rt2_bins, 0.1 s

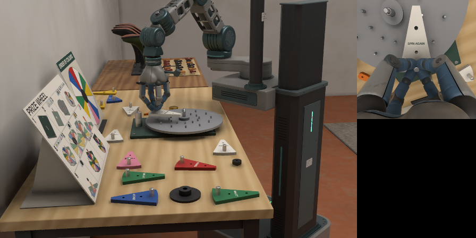R 160 499 92, 0 1 -100, 39 92 1, 6, tips 0 -12 157, 12 0 157, 0 13 157, -13 0 156. Base. Camera -1088 1562 552, 69 -66 -30, -69 -72 -3

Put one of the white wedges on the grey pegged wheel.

0 137 122 128 129 128 126 255 128 128 128 128 128 128 128 128 128 128 128 128 128 128 128
